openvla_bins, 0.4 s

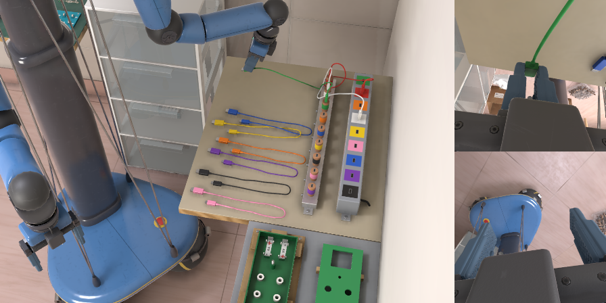R -368 215 1340, 4 63 78, -79 50 -37, 94. L 69 -266 1887, -29 55 79, -20 77 -61, 15. Base. Camera 1387, -3 -63 -78

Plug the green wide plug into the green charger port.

128 128 128 128 128 128 255 180 131 75 116 176 90 1 128 128 128
